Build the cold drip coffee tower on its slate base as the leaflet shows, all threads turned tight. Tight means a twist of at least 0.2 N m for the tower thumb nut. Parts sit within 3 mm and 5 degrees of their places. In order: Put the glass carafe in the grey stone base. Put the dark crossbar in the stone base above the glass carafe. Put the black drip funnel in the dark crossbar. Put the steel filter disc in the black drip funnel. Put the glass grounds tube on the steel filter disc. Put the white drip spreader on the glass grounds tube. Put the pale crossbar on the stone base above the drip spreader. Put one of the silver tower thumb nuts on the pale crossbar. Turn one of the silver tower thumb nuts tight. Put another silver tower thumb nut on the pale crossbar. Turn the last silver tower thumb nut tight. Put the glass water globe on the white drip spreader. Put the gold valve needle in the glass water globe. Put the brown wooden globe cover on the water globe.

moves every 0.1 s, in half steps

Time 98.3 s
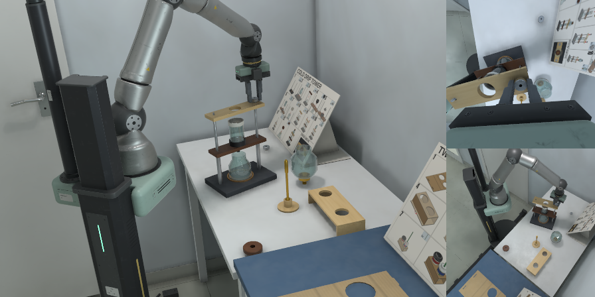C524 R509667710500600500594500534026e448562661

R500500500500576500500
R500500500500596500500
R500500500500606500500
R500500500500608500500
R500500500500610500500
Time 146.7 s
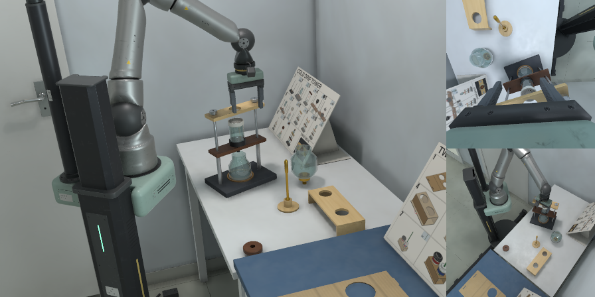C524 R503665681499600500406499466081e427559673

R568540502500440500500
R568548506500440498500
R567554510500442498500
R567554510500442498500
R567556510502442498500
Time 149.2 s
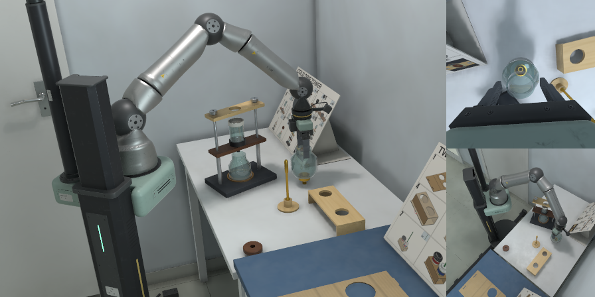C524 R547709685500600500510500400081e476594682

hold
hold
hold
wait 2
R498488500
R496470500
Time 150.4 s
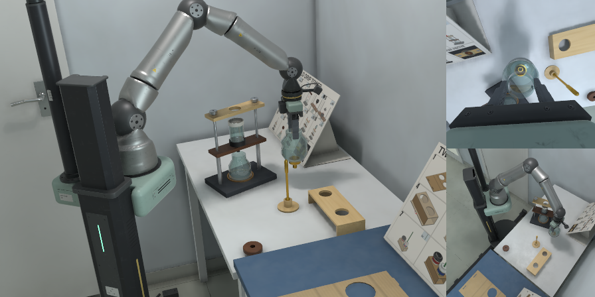C524 R538689684500600500509500400055e463579678

R446408494
R445408491
R445410491
R446410494
R446408494
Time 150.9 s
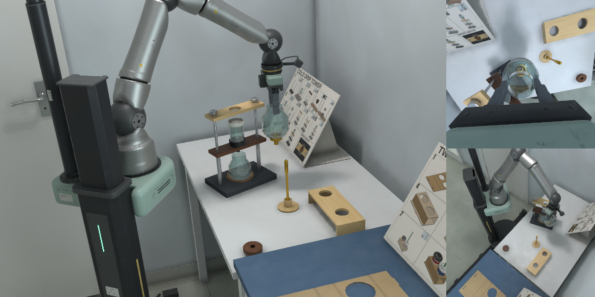C524 R522664682500600500509500400056e444562668

R444408493
R444410493
R444412497
R441414509
R435426531
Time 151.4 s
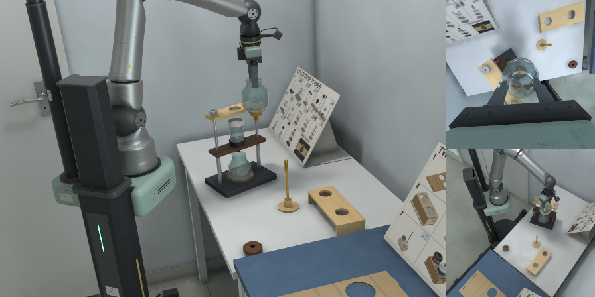C524 R507640682500600500509500400056e426553651

R434444551
R436466567
R444484572
R464502551
R482512527
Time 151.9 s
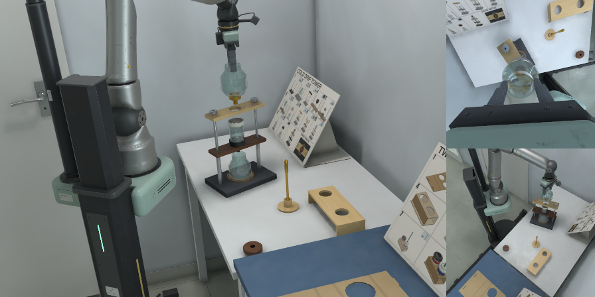C524 R491633697500600500509500400055e420551646

R495510510
hold
hold
R500498500
R500500500
R500510500
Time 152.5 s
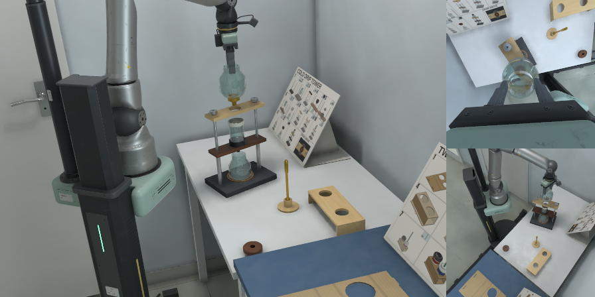C524 R491634699500600500509500400055e420551647

R500520500
R500528500
R500534500
R500532500
R500526500498500500500
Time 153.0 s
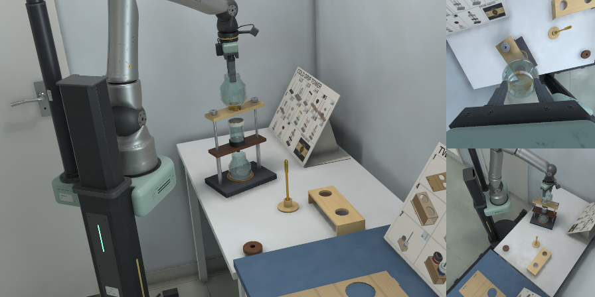C524 R491643699500600500509500400055e421552650

R498520500
R498516500
R500508500
hold
hold
R500498500
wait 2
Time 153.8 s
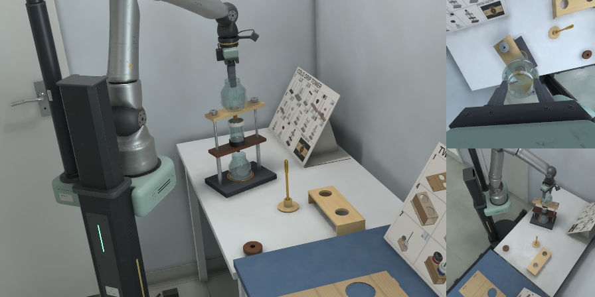C524 R491646699500600499509499400055e422552652

hold
R500500500500500500513
hold
hold
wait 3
R500486500
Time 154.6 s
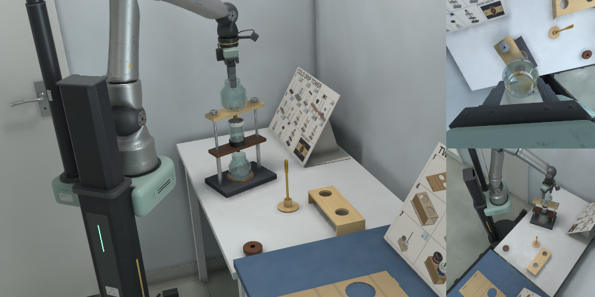C524 R491646699500600499509499400068e422552652

R502468498
R507456489
R516454475
R534474449
R550500424500500500467
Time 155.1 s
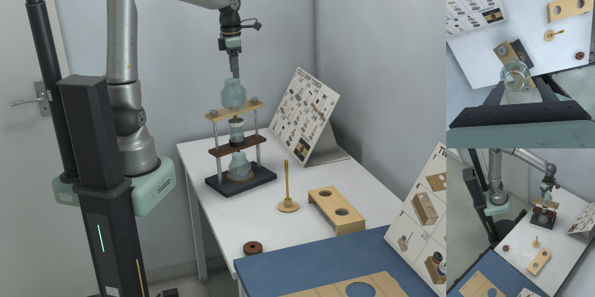C524 R495637692501600499509499400068e421551647

R555524416
R555542420
R552560430500500500500
R547572438
R543580443
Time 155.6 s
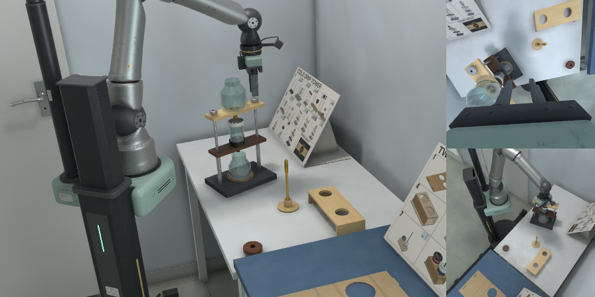C524 R509650672500600500510500400035e429553652

R543582445
R542582447
R542584449
R542584449
R540582449
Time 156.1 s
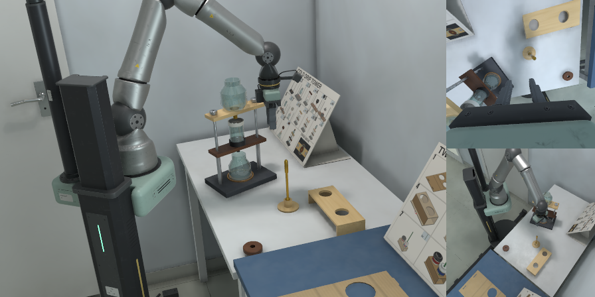C524 R521673657500600500510500400035e448561661

R540580449
R538576453
R525560468
R511540485
R504520496
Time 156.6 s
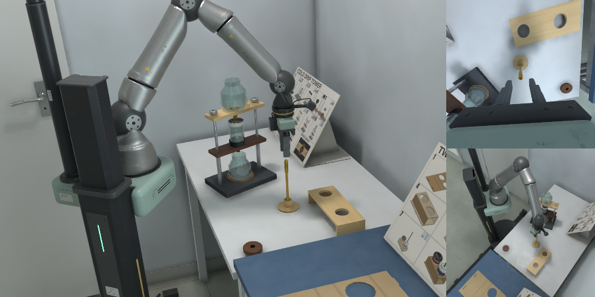C524 R528691646500600500510500400035e464571662

hold
hold
hold
R498510502
R498522502
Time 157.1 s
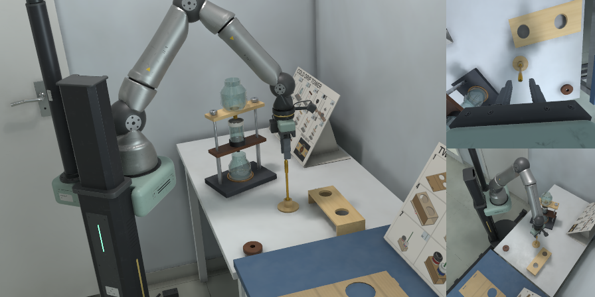C524 R528693647500600500510500400035e465572662

R500534500
R500538500
R500532500
R500526500
R500514500
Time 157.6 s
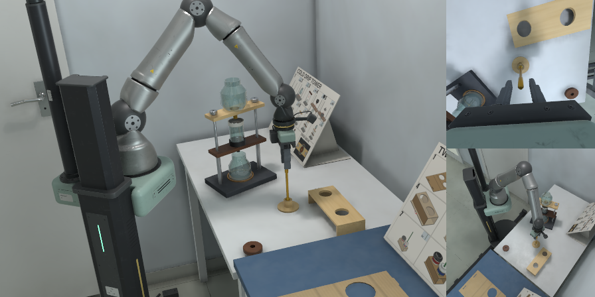C524 R528702647500600500509500400035e470576662

R500504500
hold
R500500500502500500464
hold
hold
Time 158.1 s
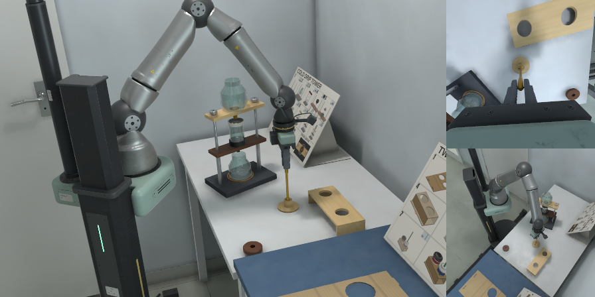C524 R528702647500600500509500400011e470576662

hold
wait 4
R502500500
hold
hold
hold
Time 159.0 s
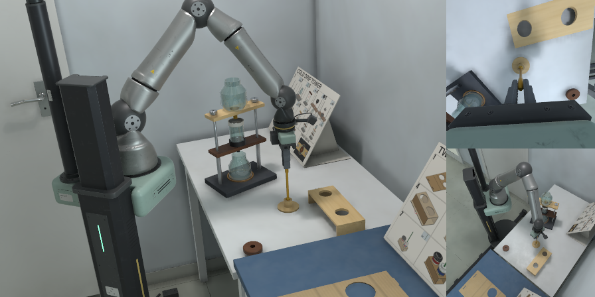C524 R529702647500600500509500400011e470576662

R500484500
R500468500
R500454500
R498444502e467476507
R491432511e455470506
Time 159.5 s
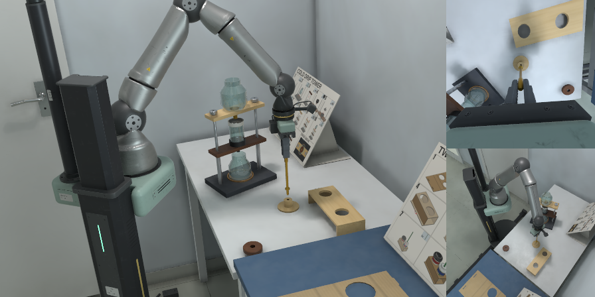C524 R528691647500600501509501400011e465572662

R484424523
R478414528
R473408532
R471404536
R471404536
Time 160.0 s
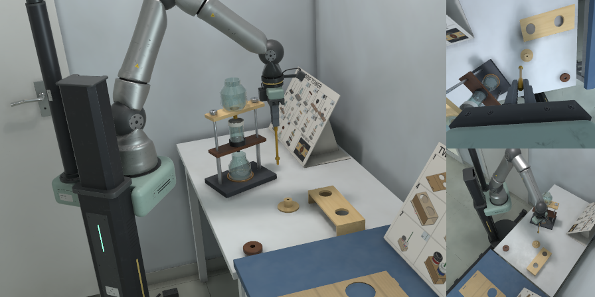C524 R521666656501600500509500400011e446560660

R473404536
R473404536
R471402536
R471402536
R473404536
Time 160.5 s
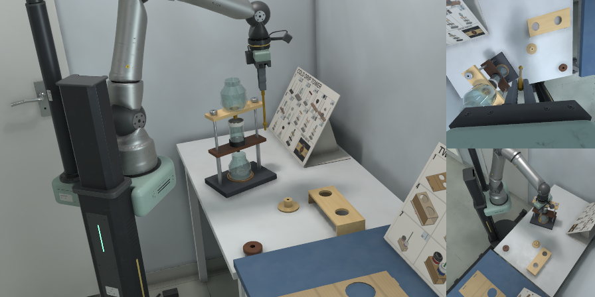C524 R513639666500600500509500400011e430553650

R473404536
R473404536
R471404538
R468408542
R466412547
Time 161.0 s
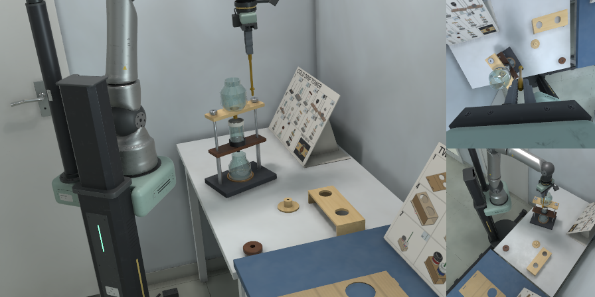C524 R505612677501600500509500400011e422551643

R459426561
R452444572
R447466578
R450486576
R463504555
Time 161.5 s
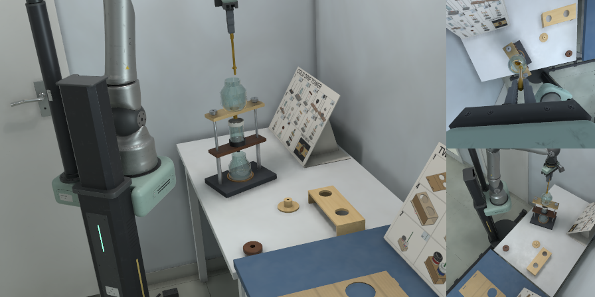C524 R492602696500600500509500400011e419551643

R481514531
R493512509
hold
R500500500
hold
R500502500
